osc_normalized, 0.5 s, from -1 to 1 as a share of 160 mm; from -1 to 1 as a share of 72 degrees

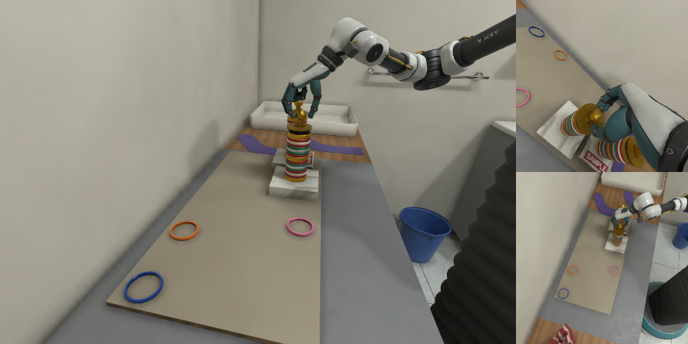R 452 -452 253, 0 -1 -100, 97 -24 0, 36, tips 16 21 124, 24 72 125, 6 72 125, -9 39 62, -22 40 56. Base. Camera 733 240 438, -20 -87 -45, -98 21 2

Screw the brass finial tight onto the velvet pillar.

[-0.008, 0.002, 0.002, 0.000, 0.007, 0.541, 0.28, -0.005, 0.017, 0.000, 0.000, -0.007, 0.000, 0.000, -0.010, 0.000, -0.006, 0.007, 0.025, 0.002, -0.002, 0.016, 0.000, 0.000, 0.000]
